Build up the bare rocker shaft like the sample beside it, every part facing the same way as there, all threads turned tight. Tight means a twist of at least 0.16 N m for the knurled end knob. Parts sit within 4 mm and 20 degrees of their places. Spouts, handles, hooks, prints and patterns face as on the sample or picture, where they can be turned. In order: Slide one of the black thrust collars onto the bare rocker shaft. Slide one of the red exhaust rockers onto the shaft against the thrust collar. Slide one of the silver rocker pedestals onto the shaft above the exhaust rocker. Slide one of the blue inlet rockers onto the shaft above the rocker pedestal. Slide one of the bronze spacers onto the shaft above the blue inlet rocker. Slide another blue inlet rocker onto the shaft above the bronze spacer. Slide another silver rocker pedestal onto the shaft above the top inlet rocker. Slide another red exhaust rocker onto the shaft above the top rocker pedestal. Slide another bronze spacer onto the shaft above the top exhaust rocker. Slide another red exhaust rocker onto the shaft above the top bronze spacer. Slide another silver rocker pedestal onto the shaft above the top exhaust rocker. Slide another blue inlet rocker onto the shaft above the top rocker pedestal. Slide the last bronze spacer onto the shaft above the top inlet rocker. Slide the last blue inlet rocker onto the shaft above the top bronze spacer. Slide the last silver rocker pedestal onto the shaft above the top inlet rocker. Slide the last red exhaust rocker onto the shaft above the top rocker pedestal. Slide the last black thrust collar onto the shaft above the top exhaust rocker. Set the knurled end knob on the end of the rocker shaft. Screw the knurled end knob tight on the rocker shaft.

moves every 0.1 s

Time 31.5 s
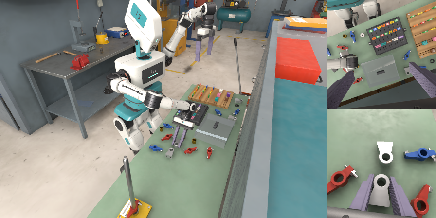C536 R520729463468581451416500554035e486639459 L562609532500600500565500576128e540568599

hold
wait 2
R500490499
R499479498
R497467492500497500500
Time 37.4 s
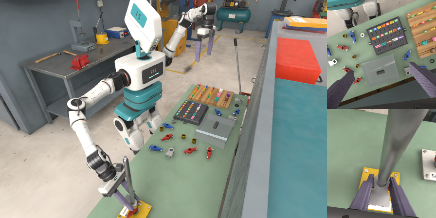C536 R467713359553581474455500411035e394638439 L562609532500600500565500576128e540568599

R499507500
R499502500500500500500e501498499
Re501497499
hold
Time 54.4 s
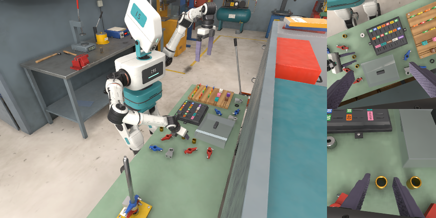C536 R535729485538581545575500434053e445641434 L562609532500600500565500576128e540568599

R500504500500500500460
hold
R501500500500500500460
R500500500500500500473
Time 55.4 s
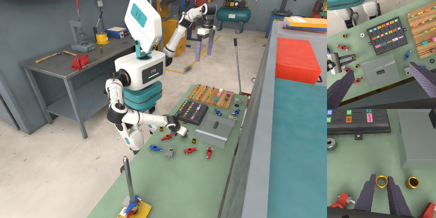C536 R535725484539581544575500433026e443640433 L562609532500600500565500576128e540568599

R493461484500511500500
R488461473500518500500e467470497
R485464465500524500500
R484466462500526500500
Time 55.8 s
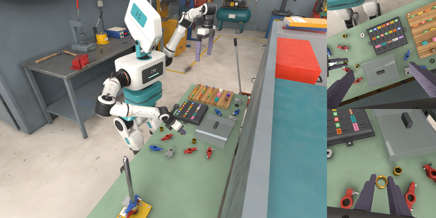C536 R530708473549581532555500416026e429628432 L562609532500600500565500576128e540568599

R483467461500527500500
R482467460500528500500
R482467459500528501500
R481467459501528501500
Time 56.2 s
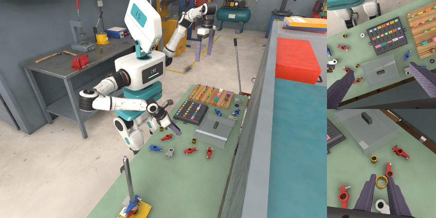C536 R522694456558581509517499401026e411622435 L562609532500600500565500576128e540568599

R481467459501528500500e472493509
R481467458500527500500e478494508
R480467459500527501500
R479468459500528501500
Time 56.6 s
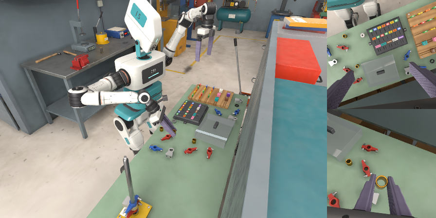C536 R514679438558581486476501403026e400621438 L562609532500600500565500576128e540568599

R479468459500528501500
R479466458499528501500
R478466459499528501500e501488503
R478467460500528500500e504483504
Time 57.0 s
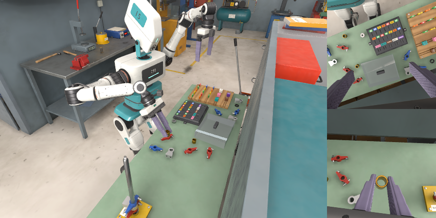C536 R504665420546581464438500421026e398618440 L562609532500600500565500576128e540568599

R478467460500528500500
R477466461500528501500
R477467461500528501500
R477467462499528500500
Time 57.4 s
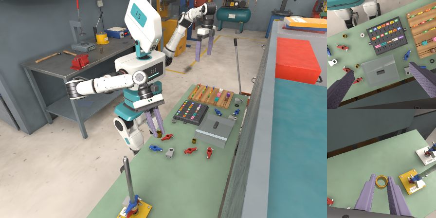C536 R494650403527581449411501454026e402611441 L562609532500600500565500576128e540568599

R476467462499528500500
R476466462499527501500e521478504
R476467463499527501500e524477505
R475468463499527500500e525479505
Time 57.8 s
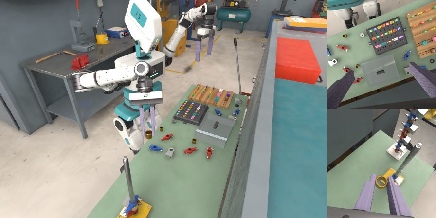C536 R483636387504581442400500494026e410602442 L562609532500600500565500576128e540568599

R475471461499527500500
R474479458499525501500
R474487457499522501500
R475496459499518500500
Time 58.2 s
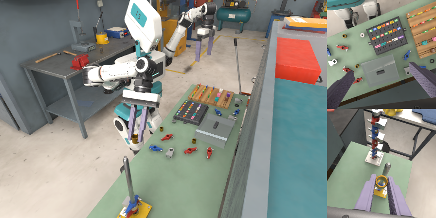C536 R471626370482581445405500531026e423597443 L562609532500600500565500576128e540568599

R478502464499514500500
R485507474499509501500
R492510485499504501500
R497507493
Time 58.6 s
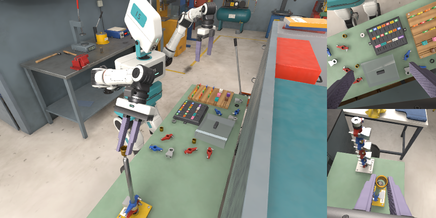C536 R464628359473581448411500546026e430599442 L562609532500600500565500576128e540568599

hold
hold
hold
R501508500
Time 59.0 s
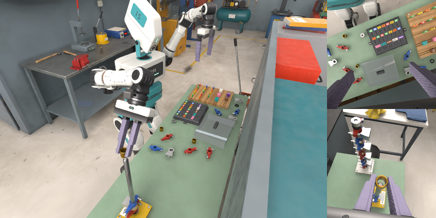C536 R464629358473581448411500545026e430599442 L562609532500600500565500576128e540568599

R501516501
R500520500
R500521500
R500528500
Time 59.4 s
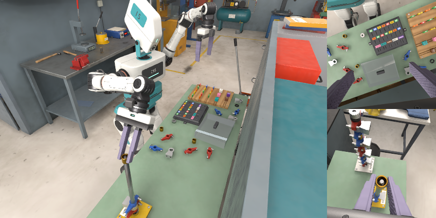C536 R464638358473581447411500545026e427602440 L562609532500600500565500576128e540568599

R500537500
R500545500
R500550500
R500553500
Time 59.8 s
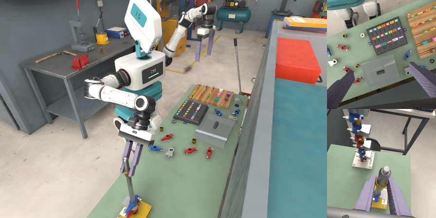C536 R464658358473581447411500545026e422609437 L562609532500600500565500576128e540568599

R500553500
R500553500e495526492
R500553500e496526493
R500553500
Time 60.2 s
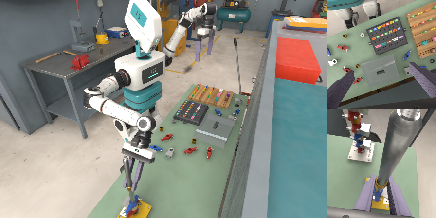C536 R464682358473581448411500545026e419619434 L562609532500600500565500576128e540568599

R500551500
R500546500
R500539500
R500527500
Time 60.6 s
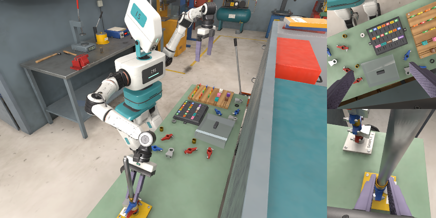C536 R464701358473581448411500545026e421627433 L562609532500600500565500576128e540568599

R500517500500500500525
R500507500
R500502500
hold
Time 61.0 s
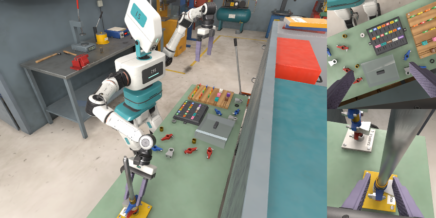C536 R464704358473581448411500545051e421628432 L562609532500600500565500576128e540568599

hold
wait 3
R503493507 L505506504501495501460e507504503
R507486515 L511513508501488502460e515508507
R512480523500498500500 L519521513502482503460e522513512
